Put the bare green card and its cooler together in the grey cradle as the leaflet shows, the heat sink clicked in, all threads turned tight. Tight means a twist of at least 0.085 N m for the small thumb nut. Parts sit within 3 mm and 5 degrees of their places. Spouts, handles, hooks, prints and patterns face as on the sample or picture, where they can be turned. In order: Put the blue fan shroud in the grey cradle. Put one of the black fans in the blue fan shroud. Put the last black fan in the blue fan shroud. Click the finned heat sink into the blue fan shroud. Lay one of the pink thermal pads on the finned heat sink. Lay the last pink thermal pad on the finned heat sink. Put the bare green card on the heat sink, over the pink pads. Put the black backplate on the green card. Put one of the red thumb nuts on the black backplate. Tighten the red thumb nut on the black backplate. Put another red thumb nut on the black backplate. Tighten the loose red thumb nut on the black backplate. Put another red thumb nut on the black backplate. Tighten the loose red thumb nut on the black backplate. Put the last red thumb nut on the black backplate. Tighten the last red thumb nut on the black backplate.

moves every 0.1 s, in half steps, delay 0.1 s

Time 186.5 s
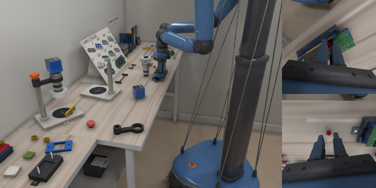C527 R538653674500600500492500400024e610577645 L528651619500600500402500482012e576590554

L500500500500608500500
L500500500500608500500
L500500500500610500500
L500500500500610500500
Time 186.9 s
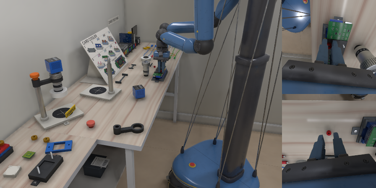C527 R538653674500600500492500400024e610577645 L528651619500600500415500552012e576590554

L500500500500608500500
L500500500500608500500
L500500500500610500500
L500500500500610500500
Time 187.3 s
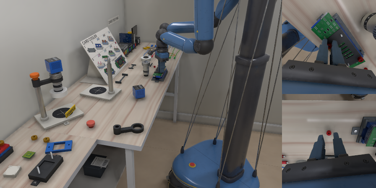C527 R538653674500600500492500400024e610577645 L528651619500600500481500598012e576590555

L500500500500608500500
L500500500500608500500
L502498500500602500510
L500498500500562500507
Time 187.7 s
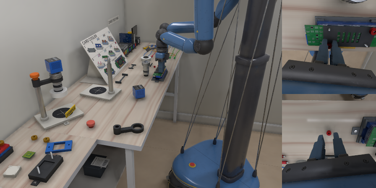C527 R538653674500600500492500400024e610577645 L528651619500600500558500581012e576590555

L500500500500522500500
hold
L502498500500492500500
L500498500500452500500
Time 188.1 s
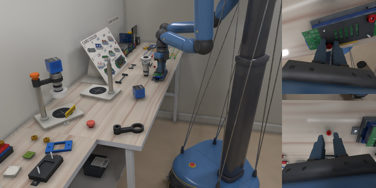C527 R538653674500600500492500400024e610577645 L528651619500600500564500577019e576590555

L500500500500412500500
L500500500500394500500
L500500500500392500500
L500500500500392500500
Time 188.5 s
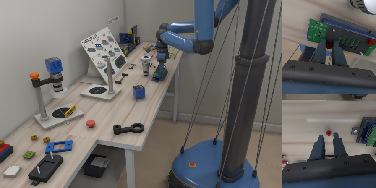C527 R538653674500600500492500400024e610577645 L528651619500600500496500600019e576590555

L500500498500390500500
L500498498498390500500
L500498500498392500500
L500500502500392500500
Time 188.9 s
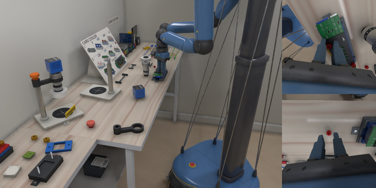C527 R538653674500600500492500400024e610577645 L528651619500600500423500564019e575590555

L500500500500392500500
L500500500500392500500
L500500500500392500500
L502498500500390500500
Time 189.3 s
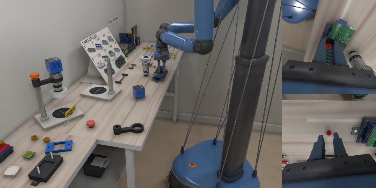C527 R538653674500600500492500400024e610577645 L528651619500600500401500486019e575590555

L502498500500390500500
L500500500500392500500
L500500500500392500500
L500500500500392500500
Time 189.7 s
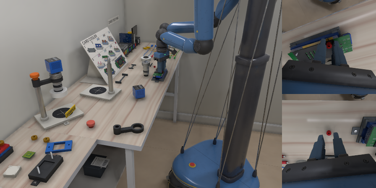C527 R538653674500600500492500400024e610577645 L528651619500600500444500417019e575590555

L500500500500390500500
L500500500500390500500
L500498500500392500500
L500498500500392500500
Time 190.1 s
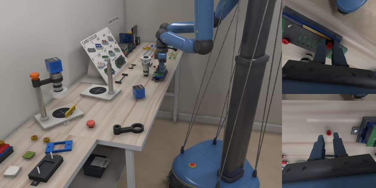C527 R538653674500600500492500400024e610577645 L528651619500600500524500403019e575590555

L500500500500392500500
L500500500500392500500
L502500500500390500500
L502498500500390500500
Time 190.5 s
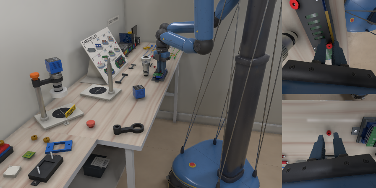C527 R538653674500600500492500400024e610577645 L528651619500600500588500453019e576590555

L500498500500392500500
L500500500500392500500
L500500500498398500500
L500500500498438500500
